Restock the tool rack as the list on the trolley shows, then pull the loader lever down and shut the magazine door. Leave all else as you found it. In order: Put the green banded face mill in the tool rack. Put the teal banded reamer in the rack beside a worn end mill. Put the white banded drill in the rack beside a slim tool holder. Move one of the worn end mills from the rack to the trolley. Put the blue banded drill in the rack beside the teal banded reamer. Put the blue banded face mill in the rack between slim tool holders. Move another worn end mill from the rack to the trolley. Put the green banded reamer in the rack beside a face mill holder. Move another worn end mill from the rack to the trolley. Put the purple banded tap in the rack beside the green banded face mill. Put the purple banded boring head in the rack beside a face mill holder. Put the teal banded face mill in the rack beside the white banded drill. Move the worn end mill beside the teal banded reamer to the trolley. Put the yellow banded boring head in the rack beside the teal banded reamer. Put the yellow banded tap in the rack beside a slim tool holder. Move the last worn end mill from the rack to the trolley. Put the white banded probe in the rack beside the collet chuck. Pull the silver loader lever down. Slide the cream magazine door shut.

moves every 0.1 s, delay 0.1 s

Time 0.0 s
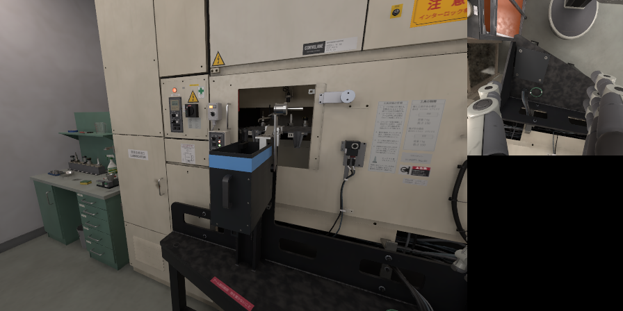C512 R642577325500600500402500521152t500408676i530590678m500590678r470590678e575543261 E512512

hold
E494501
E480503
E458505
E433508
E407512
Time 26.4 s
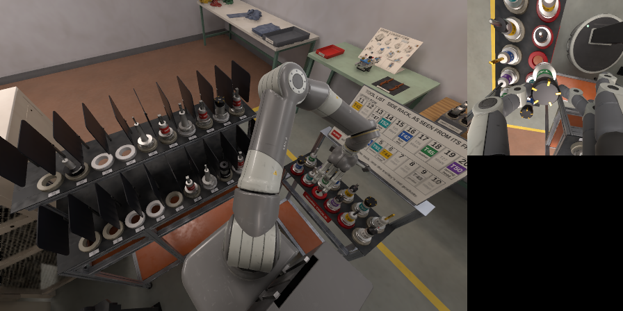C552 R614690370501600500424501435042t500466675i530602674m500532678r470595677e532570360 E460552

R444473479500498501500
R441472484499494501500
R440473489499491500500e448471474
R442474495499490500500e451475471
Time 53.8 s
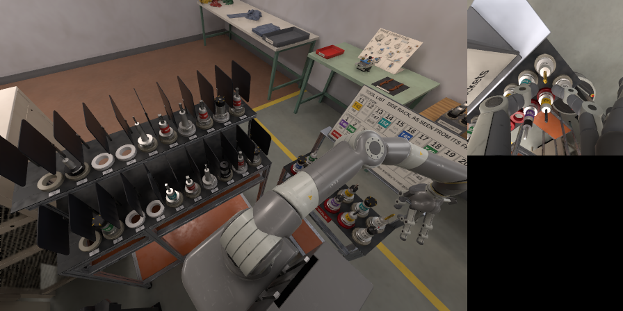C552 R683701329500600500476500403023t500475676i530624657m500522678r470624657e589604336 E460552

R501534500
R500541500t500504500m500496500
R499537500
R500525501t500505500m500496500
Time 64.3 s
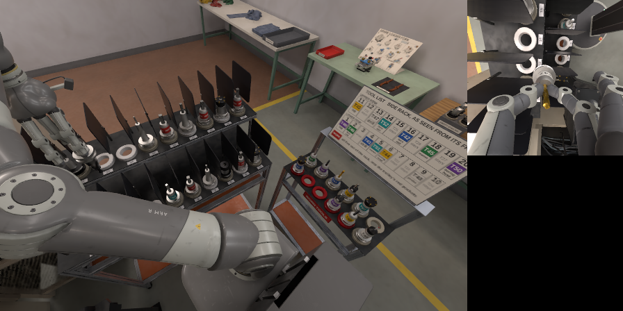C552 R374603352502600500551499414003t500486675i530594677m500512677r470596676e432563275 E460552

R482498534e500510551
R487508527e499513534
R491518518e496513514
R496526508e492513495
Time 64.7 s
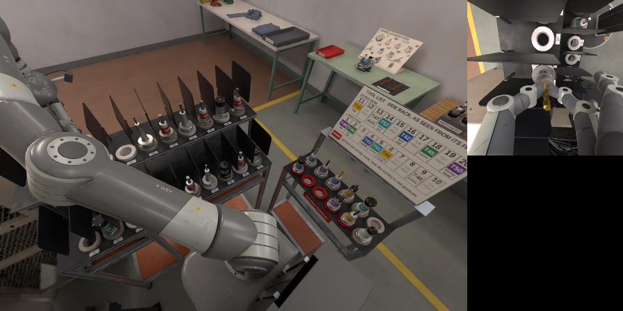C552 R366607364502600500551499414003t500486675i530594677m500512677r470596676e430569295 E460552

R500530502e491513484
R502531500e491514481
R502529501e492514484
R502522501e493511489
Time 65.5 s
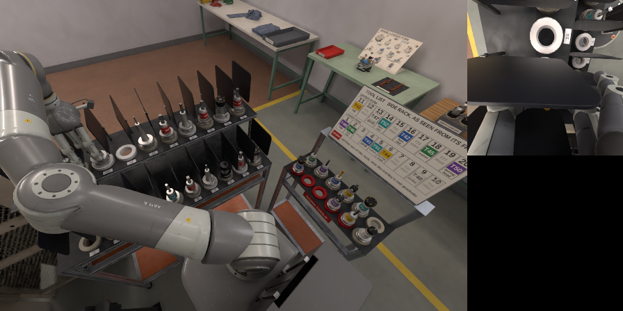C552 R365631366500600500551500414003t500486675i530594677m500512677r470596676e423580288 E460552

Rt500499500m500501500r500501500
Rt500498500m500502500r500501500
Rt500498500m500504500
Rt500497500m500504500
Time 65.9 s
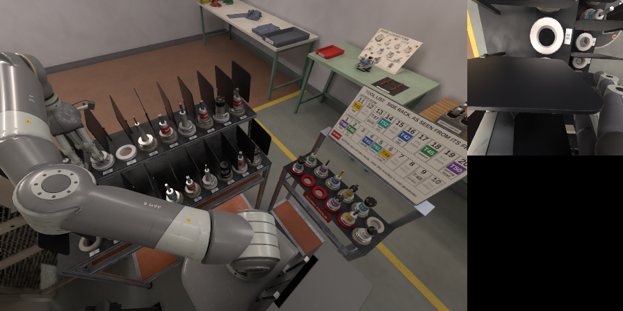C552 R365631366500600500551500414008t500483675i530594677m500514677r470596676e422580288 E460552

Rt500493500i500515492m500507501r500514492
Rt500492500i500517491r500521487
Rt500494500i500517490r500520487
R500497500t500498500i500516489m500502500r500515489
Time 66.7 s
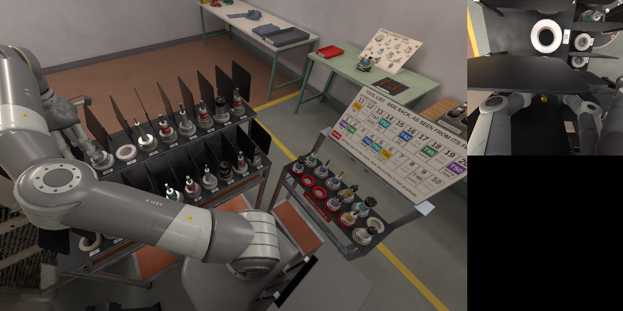C552 R365625366501600500551500414023t500475676i530622659m500521678r470623658e424578289 E460552

R505446503i500502499
R511448506m500501500
R524461514
R536476522t500499500m500501500r500501500
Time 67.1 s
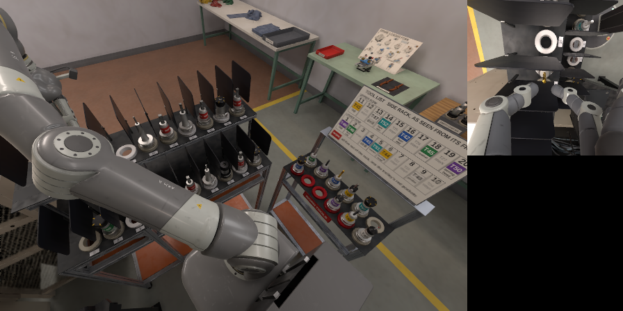C552 R368603368500600501551501414023t500475676i530625657m500522678r470624657e431568299 E460552

R546490528e506491498
R553499532m500501500e503495496
R555503533e502497499
R556503533t500499500m500501500e503498505
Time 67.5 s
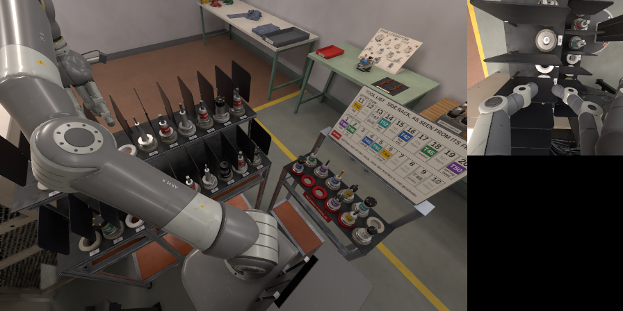C552 R389599381500600500551500414025t500475676i530625657m500523678r470625657e435563299 E460552

R556503533m500501500e503499509
R554502532e504500514
R549502529e504501516
R542502524t500499500m500501500e504502515
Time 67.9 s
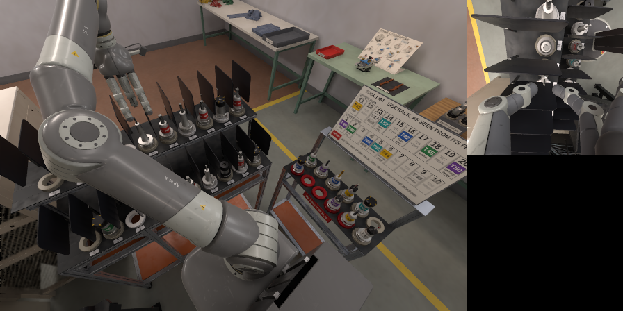C552 R413600395500600500551500414026t500474676i530625657m500524678r470625657e436562303 E460552

R530501517e502502512
R518501511
hold
R501500501
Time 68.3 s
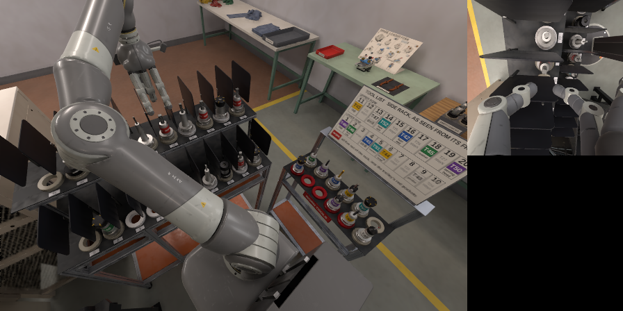C552 R425601402500600500551500414028t500473676i530625657m500524678r470625657e438562308 E460552

hold
hold
R500508500
R500518500
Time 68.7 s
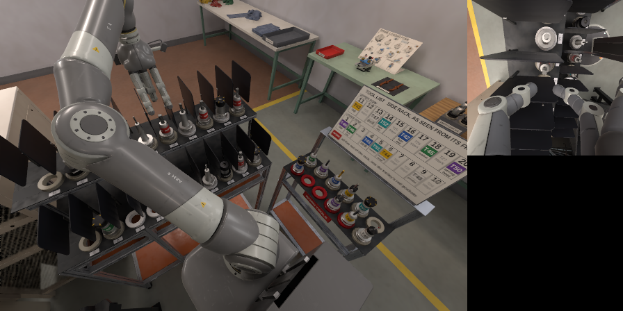C552 R425601402500600500551500414028t500473676i530625657m500524678r470625657e438563309 E460552

R500533501
R500544501
R500549501
R500547500t500504500m500495500e482529495
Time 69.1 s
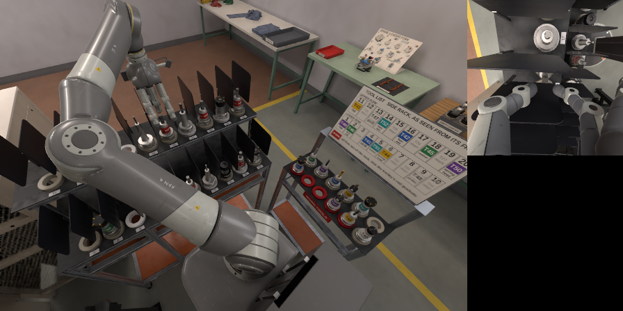C552 R425617402500600500551500414028t500473676i530625657m500525678r470625657e432569306 E460552

R500536500t500505500e486524497
R500523500m500495500e491516498
R501510500t500505500m500494500
Rt500505500m500495500
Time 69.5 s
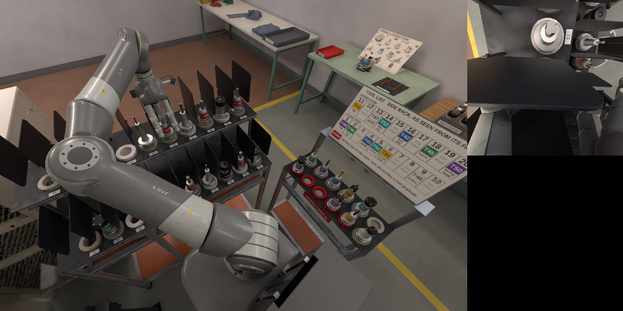C552 R425631402500600500551500414019t500477676i530625657m500520678r470625657e426579305 E460552

Rt500505500m500494500
R500500500t500505500m500499499
Rt500504498i500499501m500491496r500499501
Rt500514494i500495504m500476489r500495504
Rt500522489i500493506m500463480r500493506
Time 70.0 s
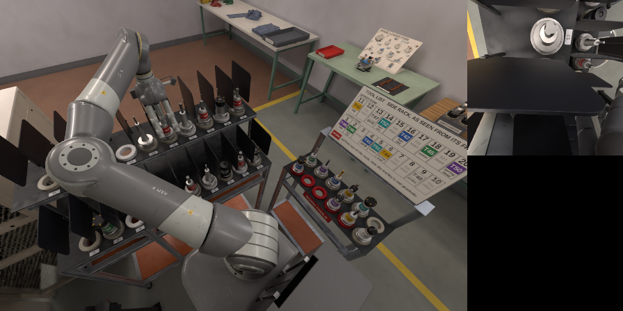C552 R425631402500600500551500414012t500481676i530624657m500517678r470625657e426580305 E460552

Rt500524488i500493506m500461478r500493506
Rt500525488i500492506r500492506
Ri500492506r500492506
Rt500524488i500492506r500492506
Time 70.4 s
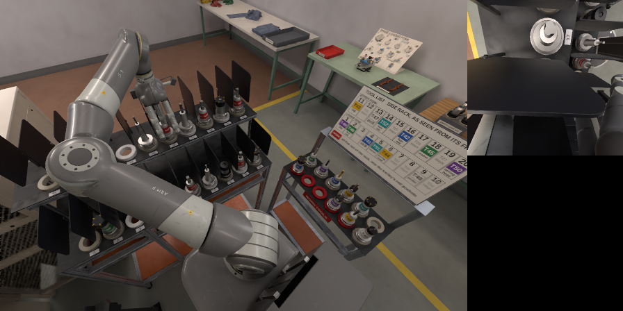C552 R425632402501600500551500414009t500482675i530615665m500515678r470615665e426580305 E460552

R500497500i500492505r500492505
R500495500i500492505r500492505
R500490500
R500484499i500494503r500494504
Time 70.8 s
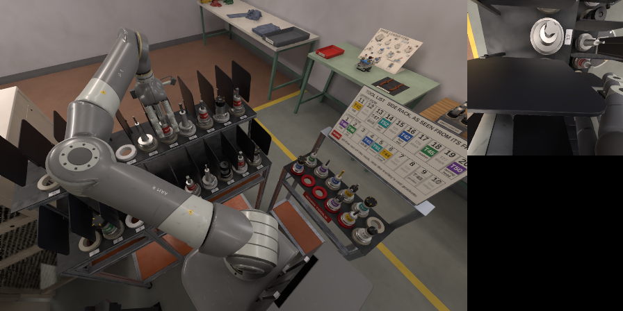C552 R425631402501600500551500414009t500482675i530606671m500515678r470606671e426580304 E460552

R501475499
R501464499i500495502r500496502
R501457500i500495502r500500499
R502456499500500501500i500495502r500501499
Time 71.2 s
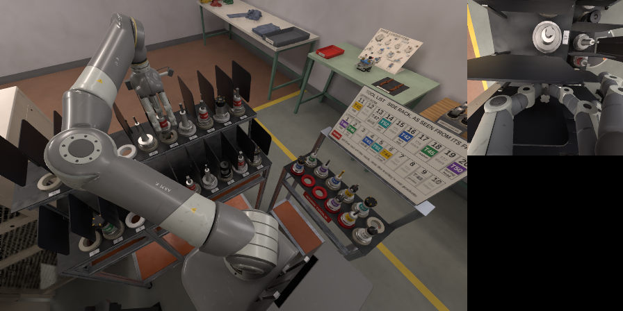C552 R425620402501600500551500414009t500482675i530599674m500515678r470600675e429574305 E460552

R502461498i500496502r500498501
R503467496r500495502
R503477494e505492498
R504486492e501497495
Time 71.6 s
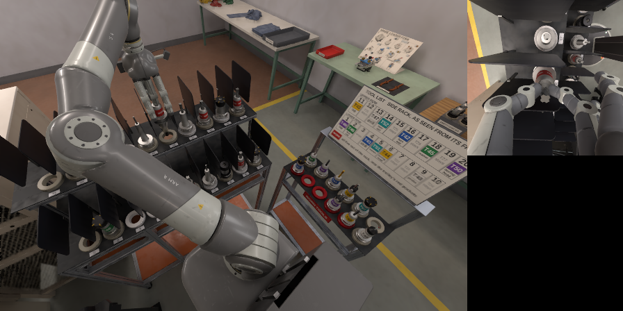C552 R425606401500600500551500414009t500482675i530595676m500515678r470598675e435565306 E460552

R503493494r500498501e501497496
Re502497499
hold
hold
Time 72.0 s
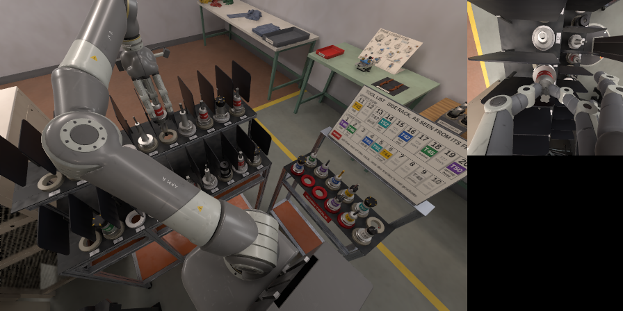C552 R426605399500600500551500414009t500482675i530595676m500515678r470595676e435565305 E460552

hold
hold
R501495499
R501495498
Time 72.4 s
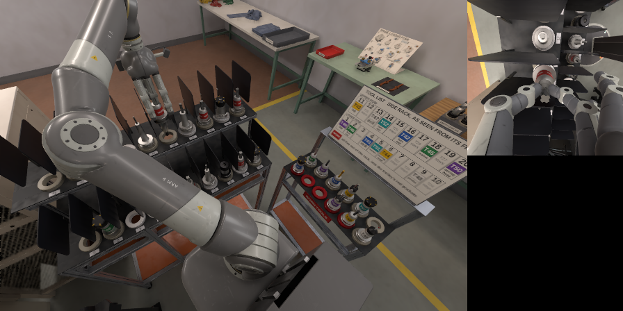C552 R426605399500600500551500414009t500482675i530595676m500515678r470595676e435565305 E460552

hold
hold
hold
hold
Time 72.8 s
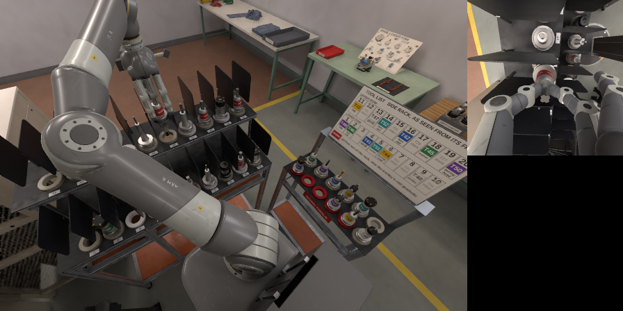C552 R426605399500600500551500414009t500482675i530595676m500515678r470595676e435564305 E460552

R504495494
R509495487
R515494476
R521495468
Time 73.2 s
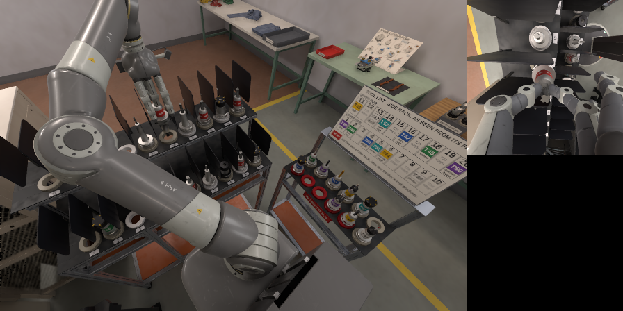C552 R429605395500600500551500414009t500482675i530595676m500515678r470595676e435564302 E460552

R531496462
R542496461499501499500
R553496468499506499500e496502477
R561496477499511499500e497504491
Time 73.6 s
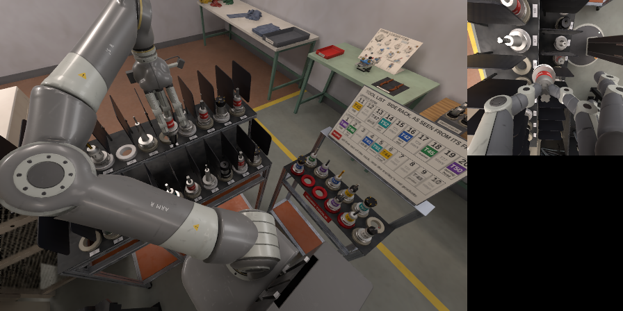C552 R444604380499600501550501413009t500482675i530595676m500515678r470595676e432563287 E460552

R565496487499512499500e500501504
R567496494499512499500e502499516
R568496496499513499500e504498524
R568496496499513499500e505498529
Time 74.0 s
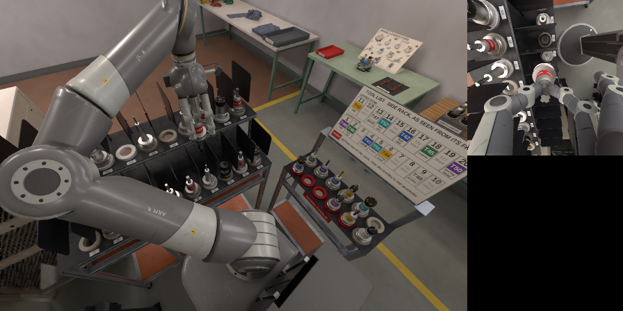C552 R472604374499600500533501406009t500482675i530595676m500515678r470595676e431564287 E460552

R567495496500512499500e508498533
R567496496500512499500e511497537
R567498497500513499500e514498541
R567501497500513499500e517498544
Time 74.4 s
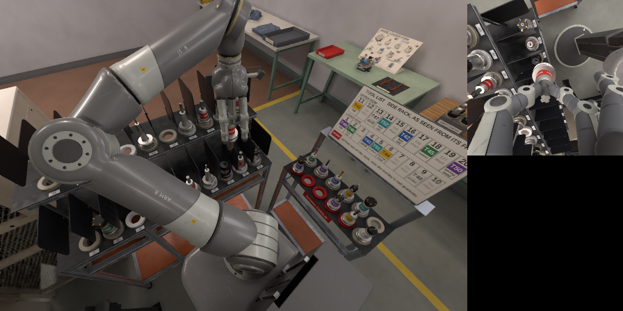C552 R501604373499600500515500401009t500482675i530595676m500515678r470595676e435563302 E460552

R566507496500513499500e520500545
R565512496500513499500e523502546
R563518496500513498500e525506547
R561523497500513498500
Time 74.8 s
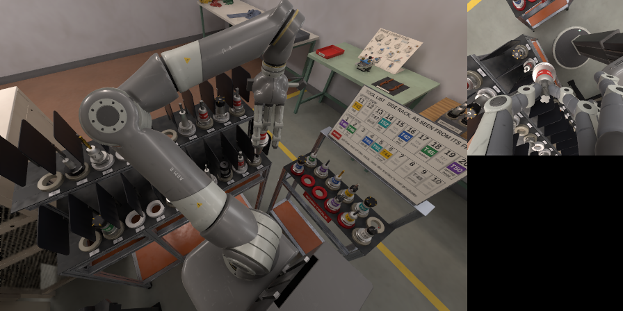C552 R529610371498600500496500400009t500482675i530595676m500515678r470595676e444563322 E460552

R558529497500513498500
R556534497500513499500
R553538497500513499500e533518543
R551540497500512498500
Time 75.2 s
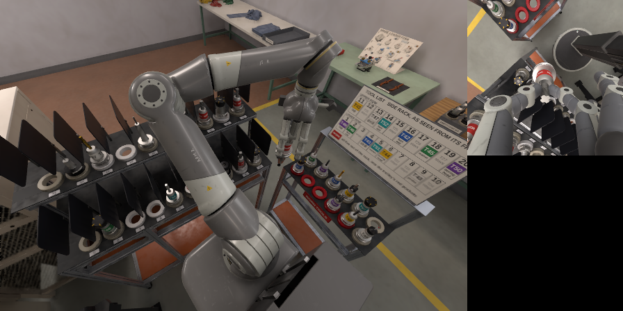C552 R553625370498600500477499403009t500482675i530595676m500515678r470595676e458566341 E460552

R550541497500512498500
R549540497501513499500
R550540497501513499500e542522532
R550541497500512498500
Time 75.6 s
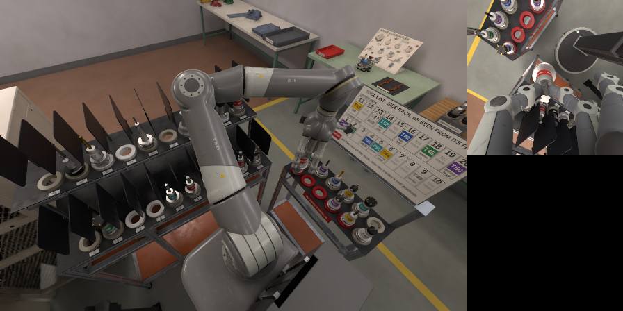C552 R575644368498600500459499409009t500482675i530595676m500515678r470595676e475574357 E460552

R550542498500511498500
R550541499501511499500
R550541500501511499500
R549542503500512499500e548529515
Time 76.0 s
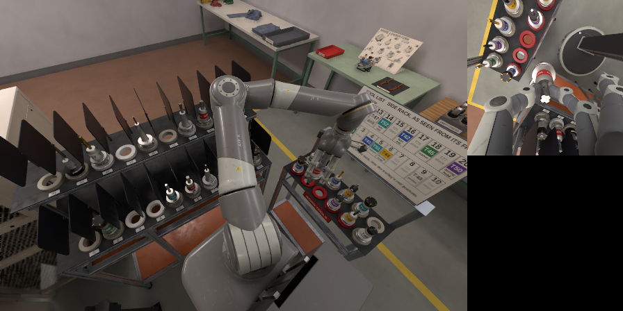C552 R596664368499600500445499417009t500482675i530595676m500515678r470595676e496584369 E460552

R547542507500512498500
R546541511501513498500
R540536513501513499500
R532532513501511499500
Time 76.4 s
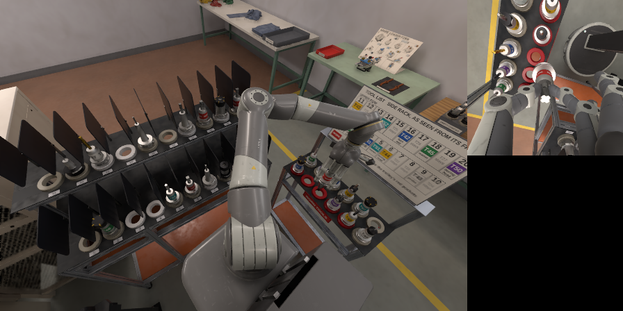C552 R616684371499600499430499428009t500482675i530595676m500515678r470595676e517597374 E460552

R521531510501507499500
R511533506e513525502
R504534503501501499500e505527503
R501535501e503524502
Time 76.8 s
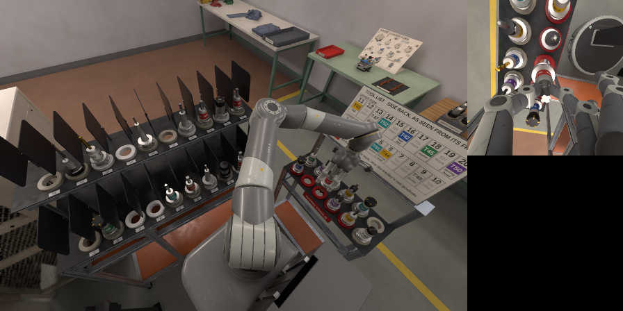C552 R624700375499600499424499434009t500482675i530595676m500515678r470595676e528607374 E460552

R500534500e503520501
R500531499e504517500
R500522499
R499515499
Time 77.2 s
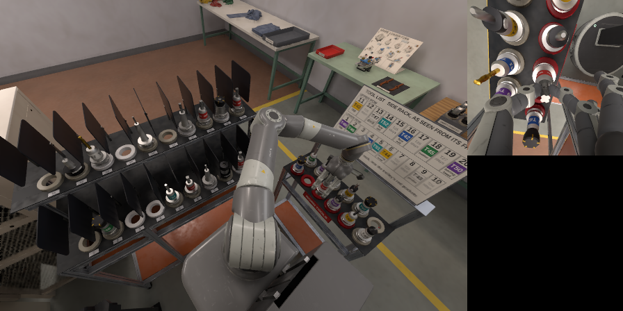C552 R624715375499600499424499435009t500482675i530595676m500515678r470595676e530616375 E460552

R500509500
R499511499t500519491m500471485
R500505500t500507497m500489496
Rt500499500m500501500
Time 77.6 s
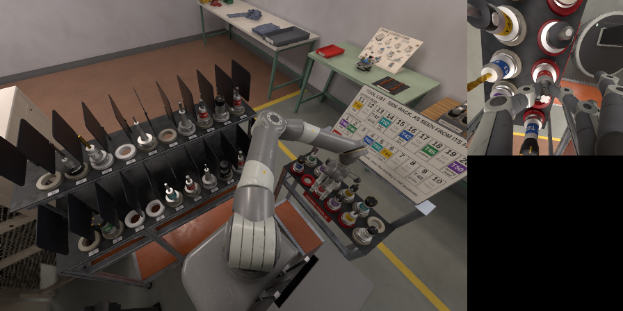C552 R625720375500600500424499435009t500482675i530595676m500515678r470595676e531620375 E460552

Rt500498500m500502500
Rt500497500m500502500
Rt500496500m500503499
Rt500492500i500515492m500507499r500515492
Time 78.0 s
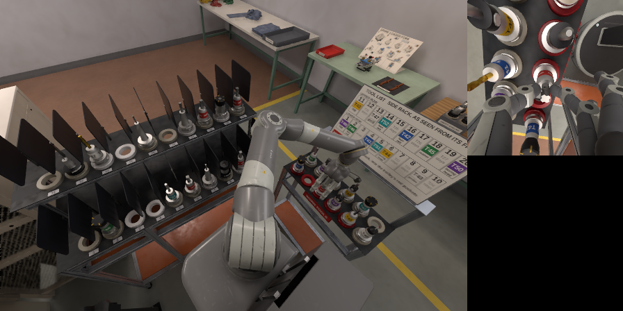C552 R625720375500600500424500435015t500480675i530595676m500518678r470595676e531620375 E460552

Rt500494500i500517491r500517491
Ri500520487r500517490
R499500500i500516489r500515489
R498500500i500513490r500513490
